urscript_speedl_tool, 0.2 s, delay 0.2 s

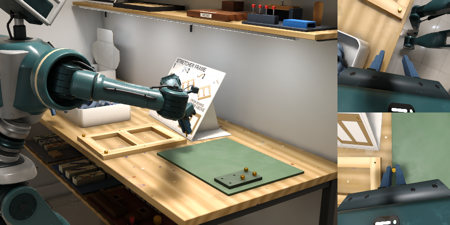R 72 566 1731, 30 91 29, 70 0 -71, 12. L -447 556 1936, 29 91 -30, -73 0 -69, 50. Base. Camera 1445, 0 28 96, 100 -1 0

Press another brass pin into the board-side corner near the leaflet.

speedl(in_tool([0.004, -0.075, 0.071, 0.08, 0.00, -0.15]), a=5) # right
rq_move(255) # right
speedl(in_tool([0.000, 0.000, 0.000, 0.00, 0.00, 0.00]), a=5) # left
rq_move(140) # left
set_base([0.000, 0.000, 0.00])
